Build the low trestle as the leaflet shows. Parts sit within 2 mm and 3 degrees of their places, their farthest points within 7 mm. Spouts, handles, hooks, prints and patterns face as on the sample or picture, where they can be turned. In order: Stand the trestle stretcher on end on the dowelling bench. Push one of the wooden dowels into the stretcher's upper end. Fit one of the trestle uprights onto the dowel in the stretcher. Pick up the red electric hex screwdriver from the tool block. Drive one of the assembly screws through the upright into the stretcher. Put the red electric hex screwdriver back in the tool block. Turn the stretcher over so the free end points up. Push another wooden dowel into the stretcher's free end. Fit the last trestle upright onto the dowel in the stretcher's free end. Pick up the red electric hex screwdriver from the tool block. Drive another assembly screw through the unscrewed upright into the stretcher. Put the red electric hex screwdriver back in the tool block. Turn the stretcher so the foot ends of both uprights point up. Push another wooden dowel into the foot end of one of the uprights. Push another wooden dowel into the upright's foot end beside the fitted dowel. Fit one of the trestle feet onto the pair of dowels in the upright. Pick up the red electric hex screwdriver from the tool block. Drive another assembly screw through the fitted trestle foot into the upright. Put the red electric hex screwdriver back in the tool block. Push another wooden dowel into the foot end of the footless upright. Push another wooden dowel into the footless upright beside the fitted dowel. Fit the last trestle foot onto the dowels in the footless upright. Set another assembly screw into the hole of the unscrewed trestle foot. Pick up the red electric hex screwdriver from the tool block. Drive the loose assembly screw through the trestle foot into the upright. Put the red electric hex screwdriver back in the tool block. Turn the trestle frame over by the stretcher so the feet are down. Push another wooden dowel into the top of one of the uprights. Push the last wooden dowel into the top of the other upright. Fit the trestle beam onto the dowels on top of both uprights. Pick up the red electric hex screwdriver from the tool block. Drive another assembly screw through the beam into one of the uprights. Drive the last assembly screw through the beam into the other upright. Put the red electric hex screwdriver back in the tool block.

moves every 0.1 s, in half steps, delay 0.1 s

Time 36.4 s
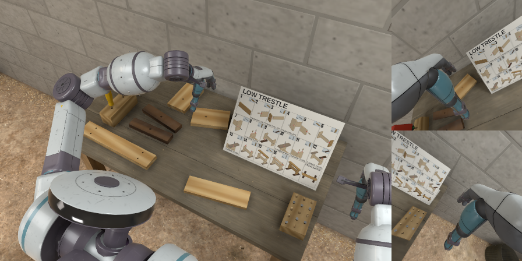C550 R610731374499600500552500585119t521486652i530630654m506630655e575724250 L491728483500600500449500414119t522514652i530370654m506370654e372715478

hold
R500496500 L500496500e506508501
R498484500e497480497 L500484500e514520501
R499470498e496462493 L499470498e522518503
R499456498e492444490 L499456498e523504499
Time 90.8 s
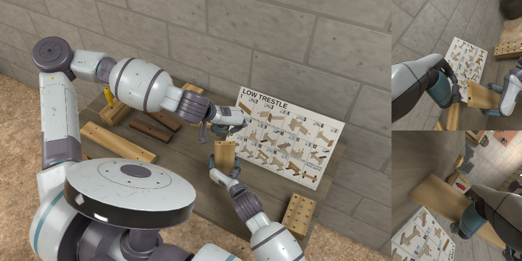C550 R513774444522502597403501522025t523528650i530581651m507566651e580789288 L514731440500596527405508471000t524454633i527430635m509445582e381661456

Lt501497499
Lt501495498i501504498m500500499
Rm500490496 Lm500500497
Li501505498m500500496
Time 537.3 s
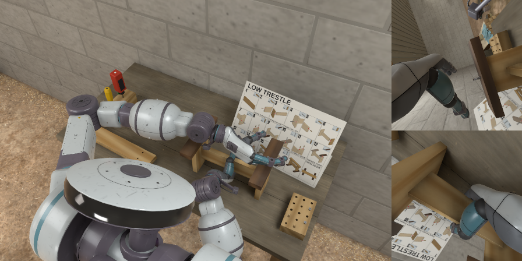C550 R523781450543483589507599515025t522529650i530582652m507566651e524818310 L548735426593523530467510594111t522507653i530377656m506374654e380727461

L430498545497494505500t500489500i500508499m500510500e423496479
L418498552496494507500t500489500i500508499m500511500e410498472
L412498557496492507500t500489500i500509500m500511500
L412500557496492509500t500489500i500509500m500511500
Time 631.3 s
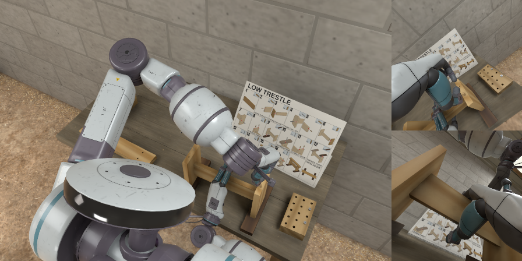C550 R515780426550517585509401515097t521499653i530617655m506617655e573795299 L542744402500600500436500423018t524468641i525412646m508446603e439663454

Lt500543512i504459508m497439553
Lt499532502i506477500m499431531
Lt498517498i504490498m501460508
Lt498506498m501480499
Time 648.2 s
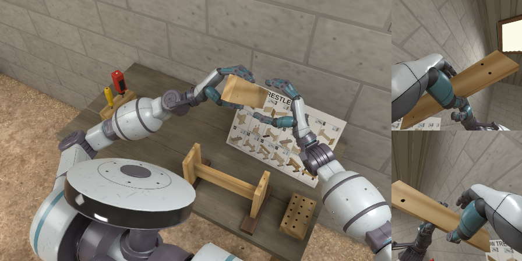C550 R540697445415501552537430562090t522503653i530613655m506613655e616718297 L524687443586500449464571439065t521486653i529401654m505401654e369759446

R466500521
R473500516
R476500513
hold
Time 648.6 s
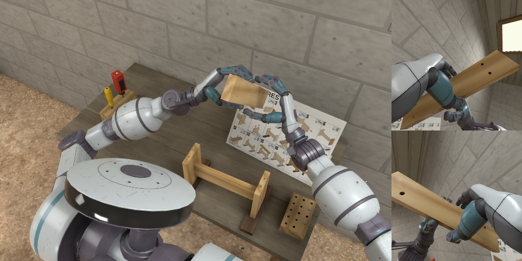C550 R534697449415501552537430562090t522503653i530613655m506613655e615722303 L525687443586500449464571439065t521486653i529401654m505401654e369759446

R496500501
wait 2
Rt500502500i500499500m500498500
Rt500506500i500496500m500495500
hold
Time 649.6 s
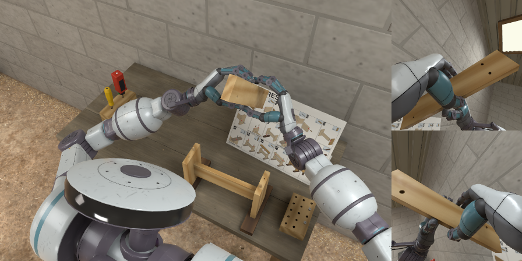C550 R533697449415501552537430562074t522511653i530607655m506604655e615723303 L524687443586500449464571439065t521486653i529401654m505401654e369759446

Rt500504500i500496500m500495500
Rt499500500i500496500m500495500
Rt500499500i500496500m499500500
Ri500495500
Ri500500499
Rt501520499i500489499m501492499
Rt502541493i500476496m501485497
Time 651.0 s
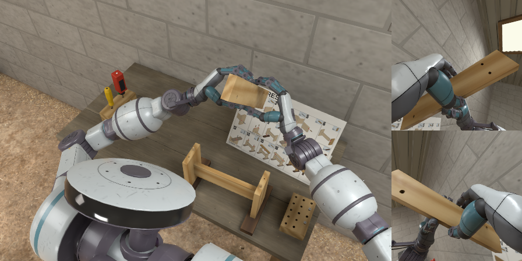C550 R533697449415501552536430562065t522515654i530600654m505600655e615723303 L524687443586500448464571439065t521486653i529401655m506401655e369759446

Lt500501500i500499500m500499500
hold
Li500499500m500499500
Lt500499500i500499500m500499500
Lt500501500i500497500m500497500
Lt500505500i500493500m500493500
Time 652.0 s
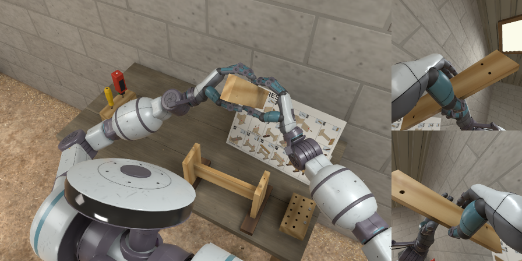C550 R533698449415501552537430562065t522515654i530600654m505600655e615723303 L525687443586500449464571439091t522497653i529386655m505386655e369759446

Li500499500m501499500
Lt500499500i500502500m501502500
Lm500502500
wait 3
L496500499
L484500508
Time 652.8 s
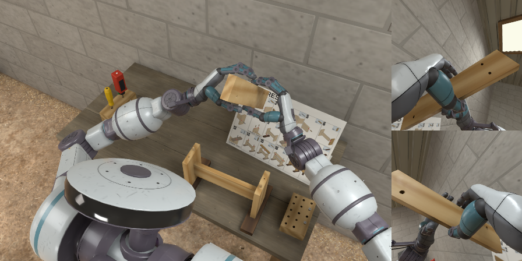C550 R533698449415501552537430562065t522515654i530600654m505600655e615723303 L524687443586500448464571439090t521498653i529387655m506387655e369759446

L467498519
L449498531
L440500535
L447502531e478530470
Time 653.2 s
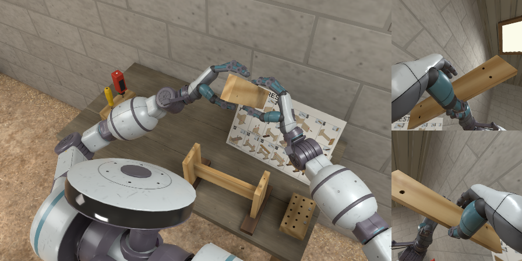C550 R533698449415501552537430562065t522515654i530600654m505600655e615723303 L514687449586500449464571439090t521497653i529387655m506387655e363762441

L464500522
L483500510
hold
hold
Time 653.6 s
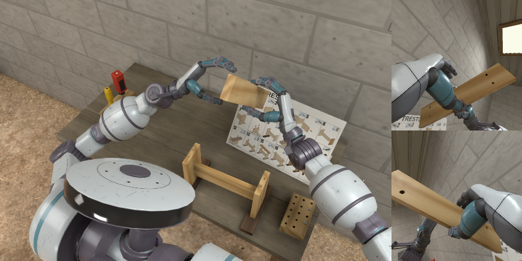C550 R533698449415501552537430562065t522515654i530600654m505600655e615723303 L510687452586500449463570439090t521497653i529387655m506387655e361765438

hold
L483500510
L462500522
L440500535
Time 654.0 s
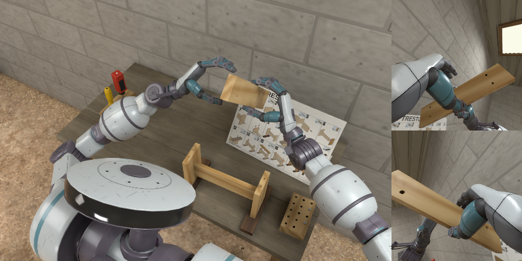C550 R534698449415501552537430562065t522515654i530600654m505600655e615723303 L507687454586500449464571439090t521497653i529387655m506387655e359766437

L425500546e479526468
L420500551
L423500545
L440500535
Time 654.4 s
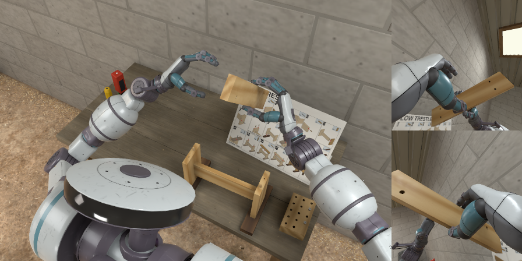C550 R533698449415502552537430562065t522515654i530600654m505600655e615723303 L491687463586500449464571439090t521497653i529387655m506387655e353771430

L459500523
L481500512e504512493
hold
hold
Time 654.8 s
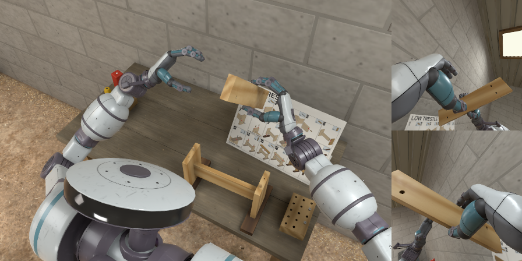C550 R533698449415501552537430562065t521515654i530600654m505600655e615723303 L484687468586500448463570439090t521497653i529387655m506387655e353773428

hold
R497500497499494496500
R495504497498488491500
R493508494497480487500
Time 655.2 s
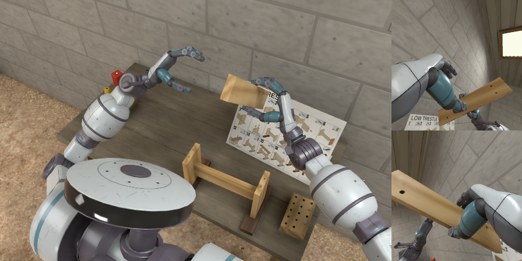C550 R533698449413504550533430563065t521515654i530599654m505600655e615719304 L484687468586500448463571439090t521497653i529387655m506387655e353773428

R492512492495474485500
R490512489494472482500
R488512491494470480500
R488512491494468480500
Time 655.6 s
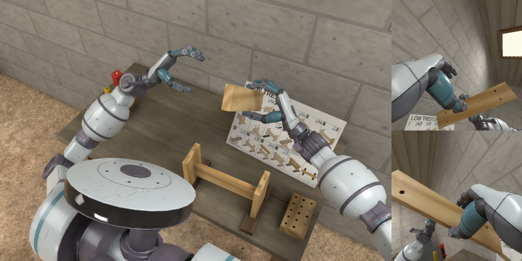C550 R531701446407515532512429569065t521515654i530599654m505600655e616704308 L484687468586500448463571439090t521497653i529387655m506387655e353773428

R488514491495468478500
R488514491495470478500
R486514490497470479500
R486514490499470479500e487450546
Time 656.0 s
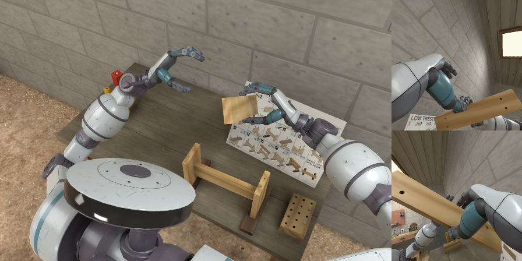C550 R527706443406532507482432571064t521515654i530599654m505600655e614692317 L484687468586500448463571439090t521497653i529387655m506387655e353773428

R486512490499468479500e482450547
R484512490501468480500e482460549
R484514490501470480500e480468551 Le500502500
R486512490503470480500e478466550 L500500500
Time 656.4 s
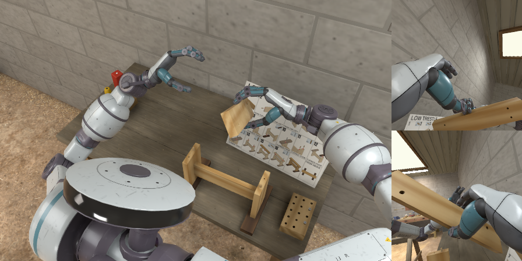C550 R525709440411545488459435564064t521514654i530599654m505600655e610683327 L484686468586500448464571439090t521497653i529387655m506387655e353772428

R486516490505470481500
R481508491507468481500
R482514489507468481500
R482512488509470481500
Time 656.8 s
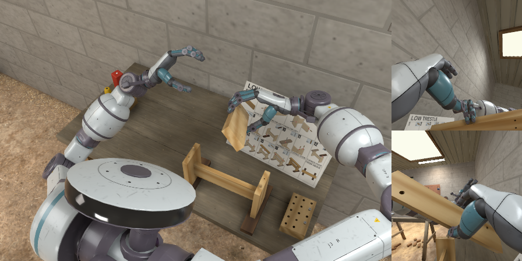C550 R522714436426559469434442547064t521514654i530599654m505600655e605678338 L484687468586500448463571439090t521497653i529387655m506387655e353773428

R482512488508470483500
R482514488508468483500
R482514489510468484500
R480514487512470484500
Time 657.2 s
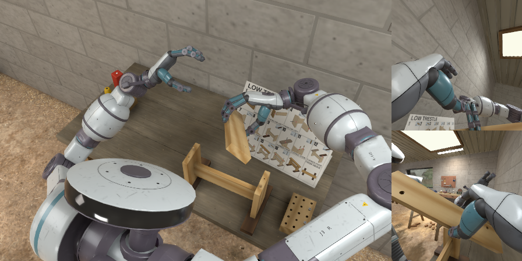C550 R519718433440569459420448529064t521514654i530599654m505600655e600675347 L484687468586500448463571439090t521497653i529387655m506387655e353773428

R480514487514470485500e473478537
R481512485514468485500e471476536
R481512485513468487500e474482533
R481514485515470487500e477486529
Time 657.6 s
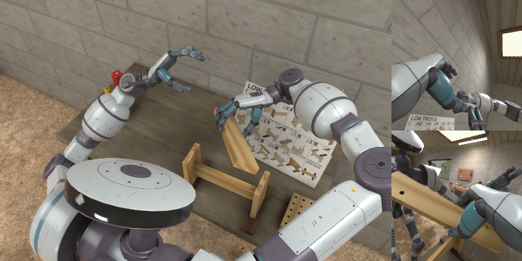C550 R516721430459579455411455504064t521515654i530599654m505600655e594671355 L484687468586500448463571439090t521497653i529387655m506387655e353773428

R483514484515470489500e477484525
R483514484515470489500e478484523
R483514484517470490500e478482522
R481514483518470492500
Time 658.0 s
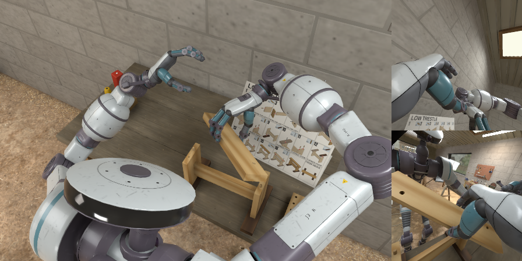C550 R513726426477588459410465475064t522515654i530599654m505600655e589667360 L484687468586500448463571439090t521497653i529387655m506387655e353773428

R483514484518470492500
R483514484518470492500
R484514482518468494500
R484516482517468496500
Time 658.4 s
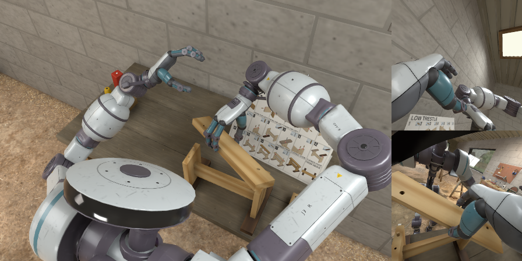C550 R510730424489594468416474453064t522515654i530599654m505600655e586665362 L484687468586500448463571439090t521497653i529387655m506387655e353773428

R484516482519470496500
R486514482519470498500
R486514480518470500500e494488501
R486514480518470500500
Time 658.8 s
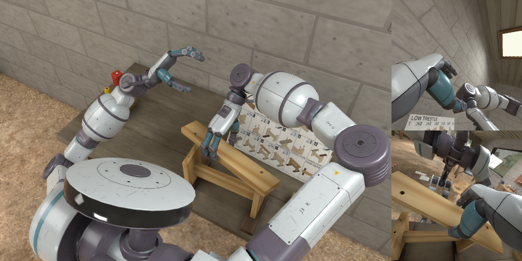C550 R507734420497598480429484431064t522515654i530599654m505600655e585663363 L484687468586500448463571439090t521497653i529387655m506387655e353773428

R486514480519470498500
R486514482518472500500
R488514483516474500500
R493510488513480499500
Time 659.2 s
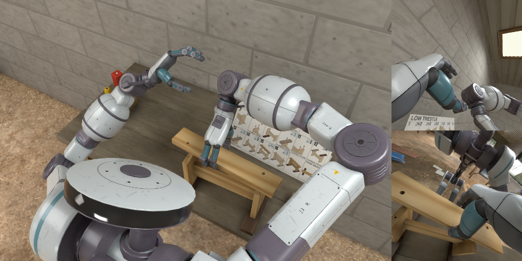C550 R504738416500600496448496415064t522515654i530599655m505600655e585663363 L484687468586500448463571439090t521497653i529387655m506387655e353773428

R494504492508486500500
hold
R499498498502498500500
R500498500500500500500
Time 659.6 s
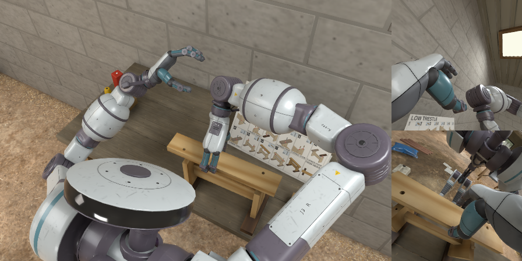C550 R503739415500600500454500411064t522515654i530599654m505600655e585662363 L484687468586500448463571439090t521497653i529387655m506387655e353773428

hold
hold
hold
hold
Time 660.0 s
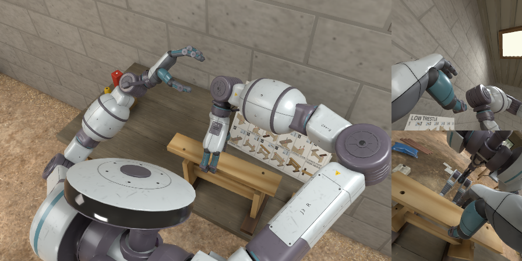C550 R503739415500600500454500411064t522515654i530599655m505600655e585662363 L484687468586500448463571439090t521497653i529387655m506387655e353773428

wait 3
R500496498
hold
hold
R500498500
R501500502
R508506510499500498500
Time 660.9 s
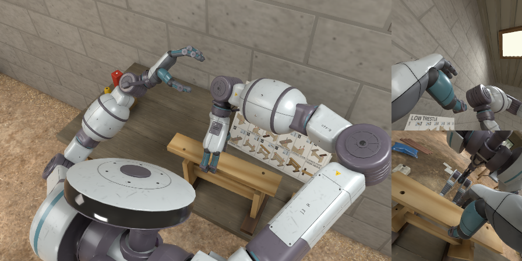C550 R503739415500600500454500411064t522515654i530599655m505600655e585662363 L484687468586500448463571439090t521497653i529387655m506387655e353773428

R514512518
R516520518499500498500t504554483m501480495
R515524516
R508522508500502498500
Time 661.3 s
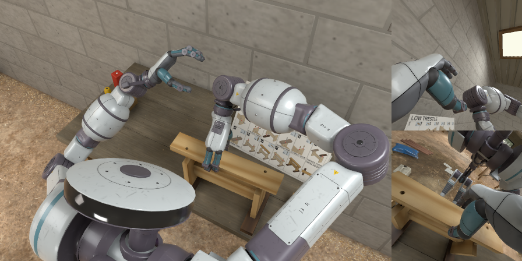C550 R507744419501600499454499411064t522515653i530600655m505600655e585665365 L484687468586500448463571439090t521497653i529387655m506387655e353773428

R501516502
R498510500500500498500
R499506498e495494503
R499504498
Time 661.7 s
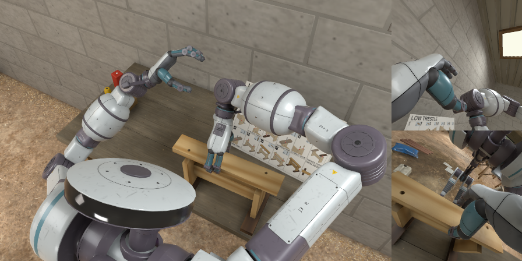C550 R507747419502600499453500412064t522515653i530600655m506600655e584666365 L484687468586500448463571439090t521497653i529387655m506387655e353773428

R498502500
R500504500
R500502500
hold
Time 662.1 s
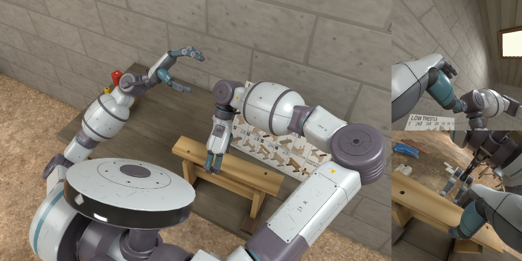C550 R506747419502600499453500412064t521515653i530599655m505600655e584666366 L484687468586500448463571439090t521497653i529387655m506387655e353773428

hold
hold
R500508498
R500514498
R502516499
